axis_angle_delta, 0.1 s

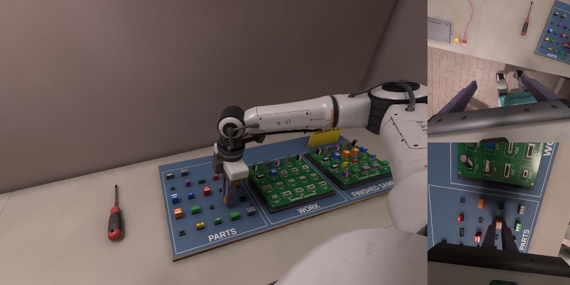R 414 -372 36, 0 0 -100, -91 41 0, 15. L 349 130 397, 0 0 -100, 0 -100 0, 128. Base. Head -42 34. Camera 135 -60 524, 61 -56 -57, -68 -74 0

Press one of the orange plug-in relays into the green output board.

right position: 0.0 0.0 0.9; rotation: 0.60 -0.36 0.71 0.1; gripper: 0.0
base: 0.0 0.0 0.0
head: 0.1 0.0
